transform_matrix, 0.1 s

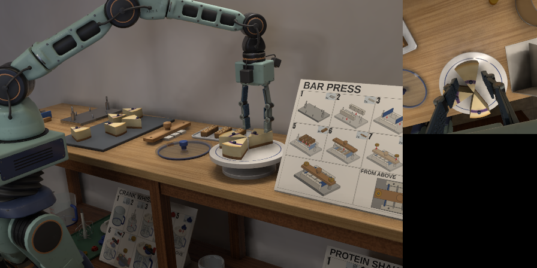R 486 -482 126, -1 0 -100, -4 -100 0, 61. Base. Camera -711 -1234 538, 75 60 -29, 61 -79 -8
matrix: 0.999 -0.037 -0.005 0.486 -0.037 -0.999 0.000 -0.482 -0.005 0.001 -1.000 0.126; gripper: 0.061
base: 0.000 0.000 0.000

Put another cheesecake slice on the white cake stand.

matrix: 0.999 0.039 -0.005 0.490 0.039 -0.999 -0.001 -0.452 -0.005 0.001 -1.000 0.158
